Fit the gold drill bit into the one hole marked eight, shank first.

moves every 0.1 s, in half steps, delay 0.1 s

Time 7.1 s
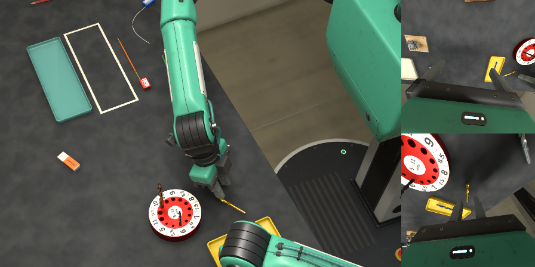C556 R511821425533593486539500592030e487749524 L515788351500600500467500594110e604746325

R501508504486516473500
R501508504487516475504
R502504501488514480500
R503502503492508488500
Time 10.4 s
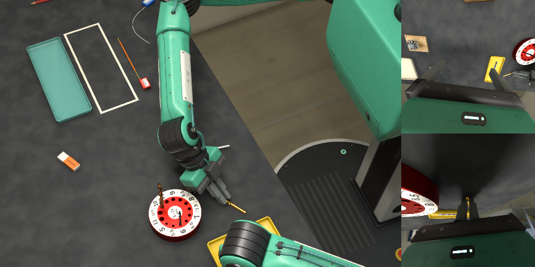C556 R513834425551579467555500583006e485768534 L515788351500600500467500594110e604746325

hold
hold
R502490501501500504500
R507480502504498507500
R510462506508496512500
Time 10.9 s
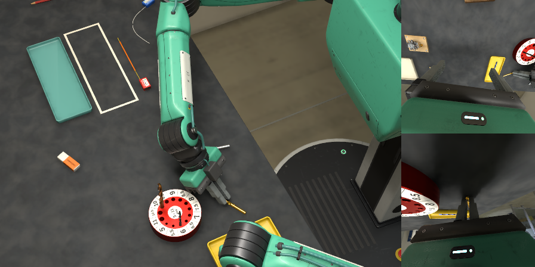C556 R513833425551580467555500583006e485767534 L515788351500600500467500594110e604746325

R510452507511494518500
R506450507512490521500
R501460504513484525500
R492470502513480525500
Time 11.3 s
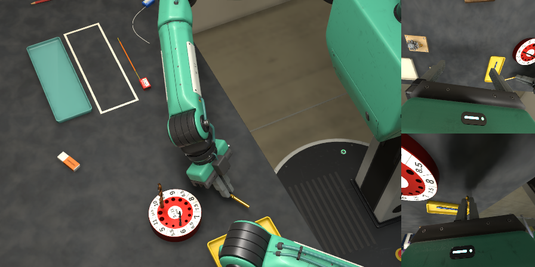C556 R515825426541588475551500586006e485755530 L515788351500600500467500594110e604746325

R488480501513476525500
R486484502511476526500
R485484504509476526500e514458461
R485484504508476527500e515458465
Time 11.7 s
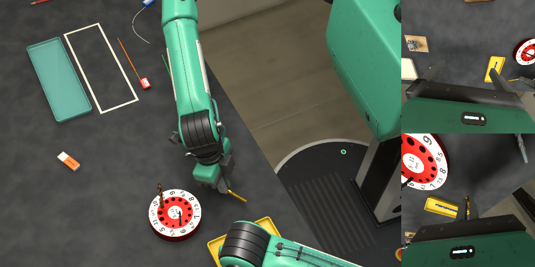C556 R512820426527596490536500593006e487745521 L515788351500600500467500594110e604746325

R486484502508474527500
R486484502506474528500
R485484500504476528500
R486484502504476528500
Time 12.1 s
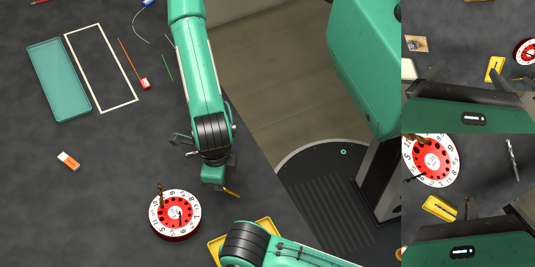C556 R509817426508600499517500599006e491736515 L515788351500600500467500594110e604746325

R486484502502476529500
R484484502500476529500
R484484502500476529500
R486484502499476527500
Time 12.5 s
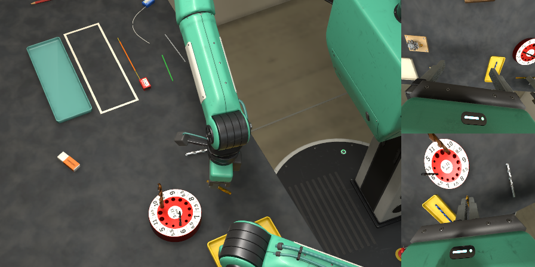C556 R505814426486599500499500600006e494728512 L515788351500600500467500594110e604746325

R485484500497476528500
R485484500495476528500
R486484502493474527500
R486484502493474527500
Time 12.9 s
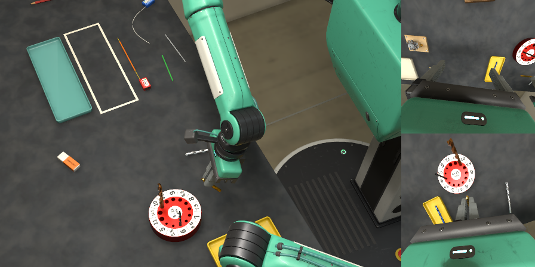C556 R501811425466594494480500598006e496722511 L515788351500600500467500594110e604746325

R486484502491476527500e508476508
R488484501491476526500e507478510
R488484501488476524500e502484516
R485484500488476524500
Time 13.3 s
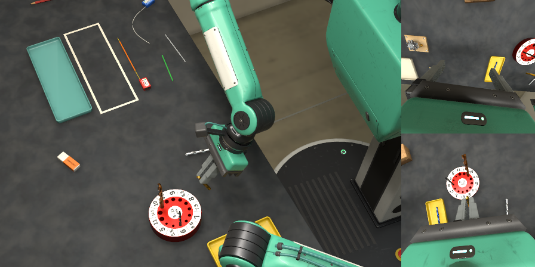C556 R498808425450584480462500593006e498717513 L515788351500600500467500594110e604746325

R483488499486476525500
R479496493486476523500
R478506489488478522500
R482512486488482518500
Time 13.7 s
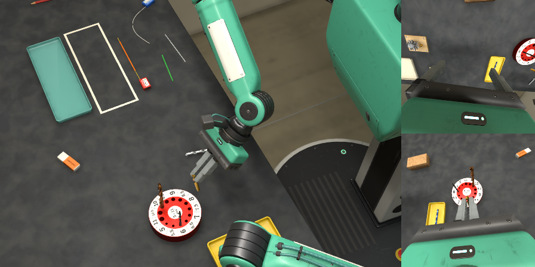C556 R494806424441572462446500584006e497716518 L515788351500600500467500594110e604746325

R484514488489488513500
R490510493494492508500
R493506498497496505500
R498502501
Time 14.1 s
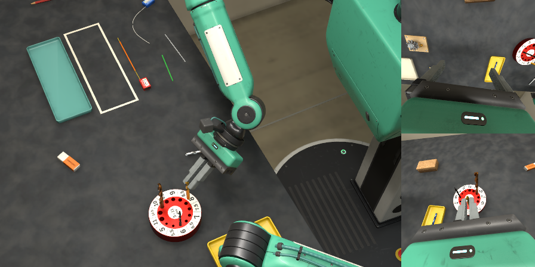C556 R490809421439562451437500578006e495721518 L515788351500600500467500594110e604746325

R501500502498500501500
hold
hold
hold
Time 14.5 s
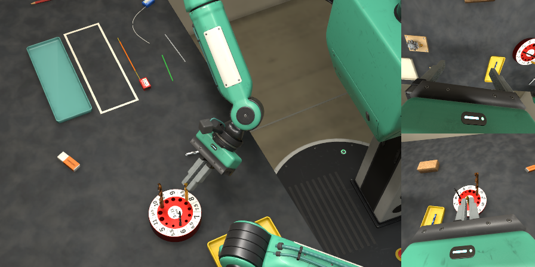C556 R490810421439561450437500578006e494722518 L515788351500600500467500594110e604746325

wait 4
R501504502500498500500
R499510502
R499512502
R500512500
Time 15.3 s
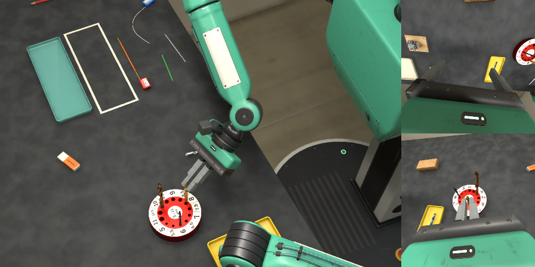C556 R489811421439562450436500577006e494723519 L515788351500600500467500594110e604746325

R500510500
R501508502
R501508504
R501508504
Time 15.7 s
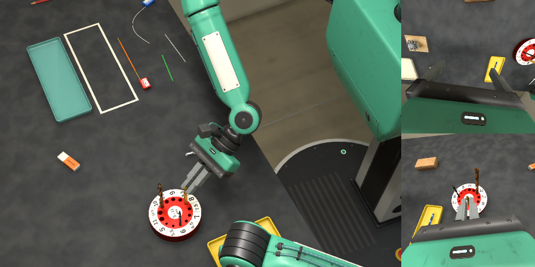C556 R489814420439562450436500577006e493725518 L515788351500600500467500594110e604746325

R501506502
hold
R501500504
hold
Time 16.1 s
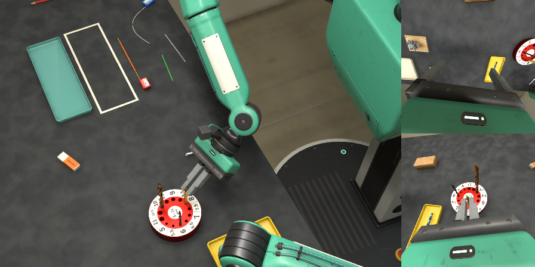C556 R489815420439562450436500577006e493727517 L515788351500600500467500594110e604746325

hold
hold
R501504502
R502512501
R502518501
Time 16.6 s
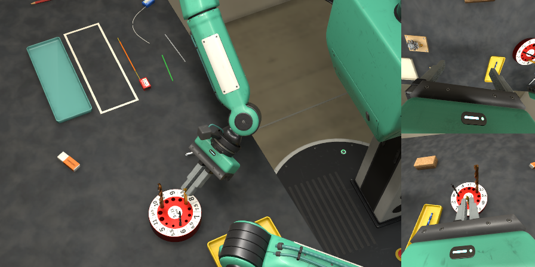C556 R489816420439561450436500577006e493727517 L515788351500600500467500594110e604746325

R501520504
R501516504
R501510502
hold
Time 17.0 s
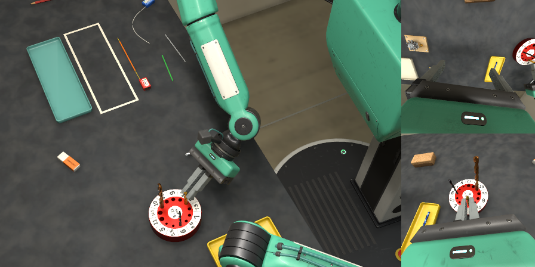C556 R489820420439561450436500577006e492731516 L515788351500600500467500594110e604746325

hold
hold
R501504502501500498519
hold
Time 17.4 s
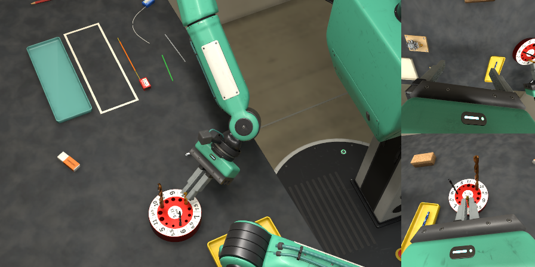C556 R489820420439561450436500577006e492731516 L515788351500600500467500594110e604746325

hold
hold
R505494505
R511490509
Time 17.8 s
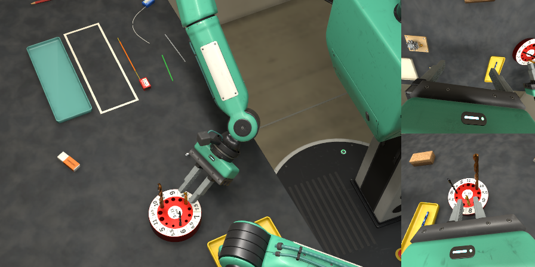C556 R489821420439562450436500577025e492731516 L515788351500600500467500594110e604746325

R517482516e504482505
R522472521
R530462527500500500509
R535452530
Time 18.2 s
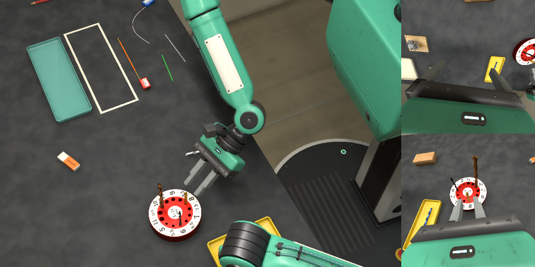C556 R493816424439562450436500577026e492727518 L515788351500600500467500594110e604745325

R536442532500500500511
R535440530
R530448527500500500505
R522462519
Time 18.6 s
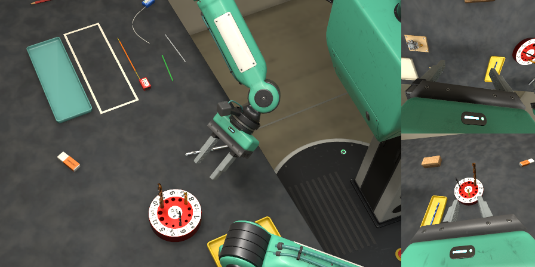C556 R501804430440562450436500577050e495718523 L515788351500600500467500594110e604746325

R511478511
R504490505
hold
hold
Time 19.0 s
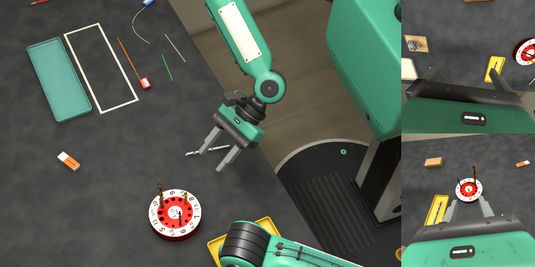C556 R503800432440562450436500577050e496714526 L515788351500600500467500594110e604746325

hold
hold
hold
hold
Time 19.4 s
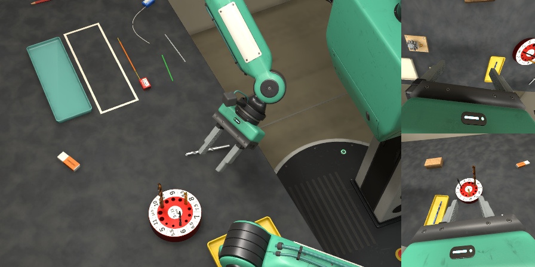C556 R503800432440562450436500577050e496714526 L515788351500600500467500594110e604746325

hold
hold
hold
hold
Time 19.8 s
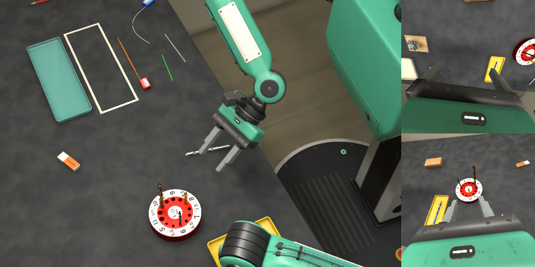C556 R503800432440562450436500577050e496714525 L515788351500600500467500594110e604746325

done
